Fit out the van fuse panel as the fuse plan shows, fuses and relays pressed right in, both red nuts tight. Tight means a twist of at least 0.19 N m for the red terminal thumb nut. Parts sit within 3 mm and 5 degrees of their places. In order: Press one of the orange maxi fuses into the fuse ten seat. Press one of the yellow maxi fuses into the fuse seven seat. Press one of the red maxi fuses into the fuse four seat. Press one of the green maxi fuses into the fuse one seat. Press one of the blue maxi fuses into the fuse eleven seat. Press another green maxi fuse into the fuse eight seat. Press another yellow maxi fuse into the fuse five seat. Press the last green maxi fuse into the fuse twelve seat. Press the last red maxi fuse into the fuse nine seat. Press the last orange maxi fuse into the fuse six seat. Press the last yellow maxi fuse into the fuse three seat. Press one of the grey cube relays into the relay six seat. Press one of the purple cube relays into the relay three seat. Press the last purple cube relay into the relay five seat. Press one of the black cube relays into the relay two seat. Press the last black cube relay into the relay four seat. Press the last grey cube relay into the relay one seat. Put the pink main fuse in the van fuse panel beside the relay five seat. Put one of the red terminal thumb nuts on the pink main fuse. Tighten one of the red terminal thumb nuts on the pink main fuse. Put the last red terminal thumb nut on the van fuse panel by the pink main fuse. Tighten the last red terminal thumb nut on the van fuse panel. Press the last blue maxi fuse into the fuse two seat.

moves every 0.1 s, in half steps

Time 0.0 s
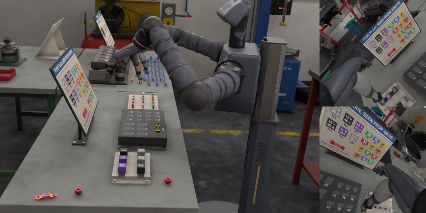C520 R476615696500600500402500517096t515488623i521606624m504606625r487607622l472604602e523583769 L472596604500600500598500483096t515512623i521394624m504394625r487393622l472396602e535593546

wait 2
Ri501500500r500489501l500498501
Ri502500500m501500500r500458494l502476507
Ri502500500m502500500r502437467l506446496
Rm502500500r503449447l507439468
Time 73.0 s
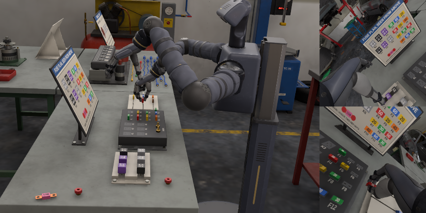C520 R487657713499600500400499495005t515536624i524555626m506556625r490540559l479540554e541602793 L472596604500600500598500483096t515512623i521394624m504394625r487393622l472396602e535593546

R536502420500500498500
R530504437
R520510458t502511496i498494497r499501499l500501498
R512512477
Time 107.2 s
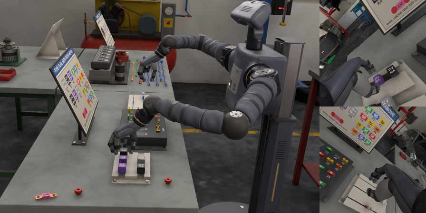C520 R491636736500600500400500495023t514528624i524566625m506565625r490540566l478539560e565597801 L474664582500600500600500504041t515481624i523426625m507425625r490460566l478461559e568616543

L498538502t500495500
L500524500t500497500m500503500
L500512500t500496500i500505500m500505500
Lt500496500m500505500
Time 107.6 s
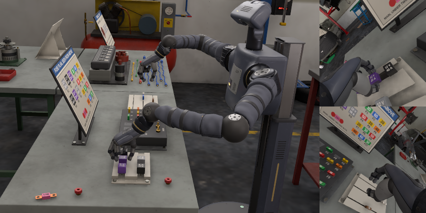C520 R491636736500600500400500495023t514528624i524566625m506565625r490540566l478539560e565597801 L473670582500600500600500504033t515477624i523429625m507429625r490460566l478461559e568619543

Li500505500m500505500
Lt500496500i500505500m500505500
Lt500499500i500501500m500501500
Lt500492498i500503499m500504498r500500499
L502486502t501484496i499507498m499507497r500500497l501499498
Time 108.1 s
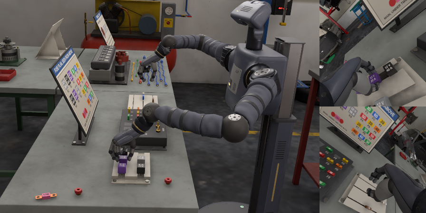C520 R491636736500600500400500495023t514528624i524566625m506565625r490540566l478539560e565597801 L473670582500600500600500504028t515476625i524433626m507433626r490460566l478461559e568619543

L502466504t502480494i499509497m499509496l501499497
L500442518i499509497r500500497
L498430538t502481494i499511497m500511496r500500497l501500498
L497446569r500500497l500500498e466482518
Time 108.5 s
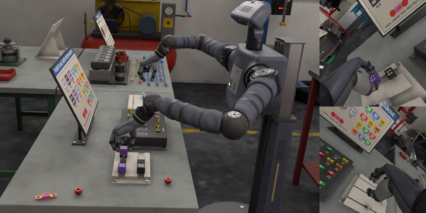C520 R491636736500600500400500495023t514528624i524566625m506565625r490540566l478539560e565597801 L473660587500600500600500504025t516473624i524433625m506433625r490460562l479460556e566616544

L497470591m500510497r500500497l500500498e455492529
L497488605r500500497l500500498e448500537
L497498607
L497500605r500499498l500499498
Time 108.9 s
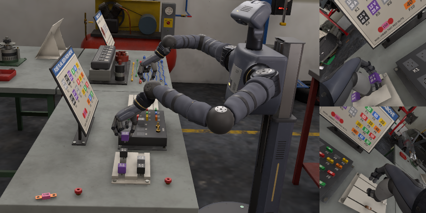C520 R491636736500600500400500495023t514528624i524566625m506565625r490540566l478539560e565597801 L473656608500600500600500504025t516473624i524434625m507434625r490460559l479460553e555615552

L497500605
L497500605
L499500605r499499499l500499499
L499500605e451500567
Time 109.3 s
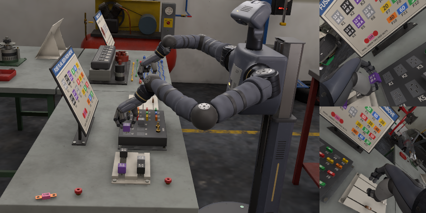C520 R491636736500600500400500495023t514528624i524566625m506565625r490540566l478539560e565597801 L473656628500600500600500504025t516473624i524434625m507434625r490459557l478459552e544618565

L497498605e453496571
L496498601m499510496r500499499
L497500593
L500504578
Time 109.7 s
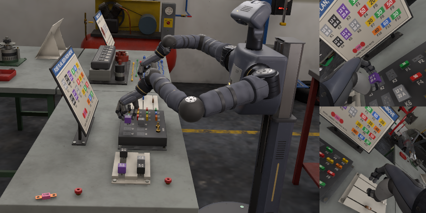C520 R491636736500600500400500495023t514528624i524566625m506565625r490540566l478539560e565597801 L472656653500600500600500504025t516473624i524434625m506434625r490458556l478459551e534618582

L500506560
L500508538
L500510522
L501510508
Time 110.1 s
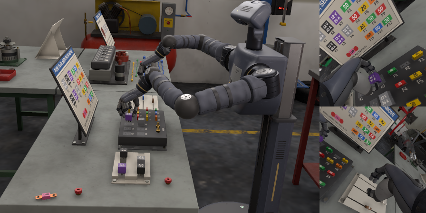C520 R491636736500600500400500495023t514528624i524566625m506565625r490540566l478539560e565597801 L472658662500600500600500504025t516474624i524434625m506434625r490458556l478459551e532619590

L500508502
hold
L500502500
L500500500
